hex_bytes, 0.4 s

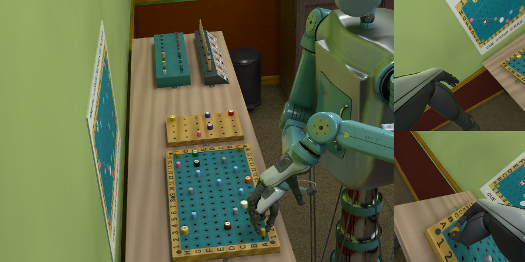R 115 1130 1347, -6 100 -3, -91 -6 -41, 4, tips 15 33 124, 16 58 125, 7 45 64. L 127 861 1104, 0 100 0, 97 0 25, 96, tips 15 12 123, 21 -106 124, 4 -106 125. Base. Camera 1189, -3 51 86, 100 6 0

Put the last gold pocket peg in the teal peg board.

7FA7ED83B800800800FFF800800800800800800800800800800800800800800800000800800800800800800800800800800800800
